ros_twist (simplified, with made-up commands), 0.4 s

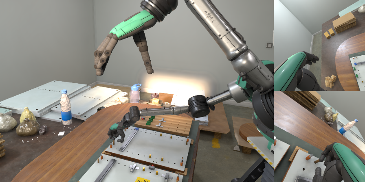R 651 -364 233, 1 0 -100, 84 -54 1, 7, tips 17 30 106, 18 61 105, 6 43 74, -10 40 66, -21 39 60. L 596 143 768, 0 0 -100, -100 0 0, 96, tips 15 12 123, 21 -106 124, 4 -106 125, -13 -107 122, -28 -104 102. Base. Camera 591 630 884, -5 -94 -33, -100 4 2

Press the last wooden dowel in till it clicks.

right_twist: {linear: {x: -0.004, y: -0.003, z: -0.049}, angular: {x: 0.00, y: 0.00, z: 0.00}}
right_gripper: {position: 0.009}
right_thumb: {thumb_x: 0.000, thumb_y: 0.000, thumb_z: 0.000}
right_index: {index_x: -0.003, index_y: 0.003, index_z: 0.002}
right_middle: {middle_x: 0.000, middle_y: 0.000, middle_z: 0.000}
right_ring: {ring_x: 0.000, ring_y: 0.000, ring_z: 0.000}
right_little: {little_x: 0.000, little_y: 0.000, little_z: 0.000}
left_twist: {linear: {x: -0.011, y: 0.008, z: 0.001}, angular: {x: -0.01, y: -0.01, z: 0.00}}
left_gripper: {position: 0.096}
left_thumb: {thumb_x: 0.000, thumb_y: 0.000, thumb_z: 0.000}
left_index: {index_x: 0.000, index_y: 0.000, index_z: 0.000}
left_middle: {middle_x: 0.000, middle_y: 0.000, middle_z: 0.000}
left_ring: {ring_x: 0.000, ring_y: 0.000, ring_z: 0.000}
left_little: {little_x: 0.000, little_y: 0.000, little_z: 0.000}
cmd_vel: {linear: {x: 0.000, y: 0.000}, angular: {z: 0.000}}
